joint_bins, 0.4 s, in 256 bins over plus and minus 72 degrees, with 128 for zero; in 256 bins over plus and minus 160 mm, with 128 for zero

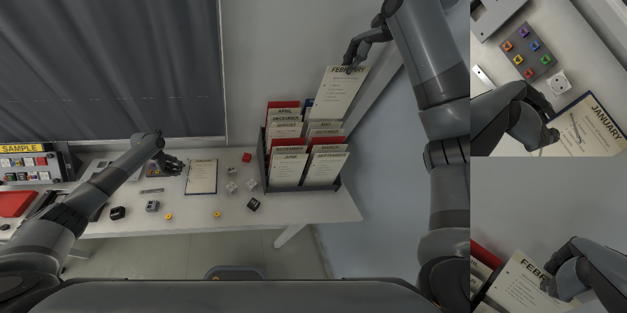R joints 62 58 -21 73 60 -84 12, 714 -399 493, 4 1 -100, 100 5 4, 0, tips 17 39 123, 24 55 125, 6 55 124, -13 55 120. L joints 29 46 -33 78 69 -78 111, 592 275 76, 4 -80 -60, 4 -60 80, 18, tips 17 -29 124, 25 -64 125, 6 -65 125, -14 -64 121. Torso joints 722. Base. Head 0 50. Camera 128 0 721, 64 0 -77, 0 -100 0

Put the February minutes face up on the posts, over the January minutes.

132 124 127 136 130 116 141 0 128 128 128 128 128 128 128 128 128 128 128 128 124 134 146 131 158 123 113 50 128 128 128 128 128 128 128 128 128 128 128 128 128 128 128 128 128 128
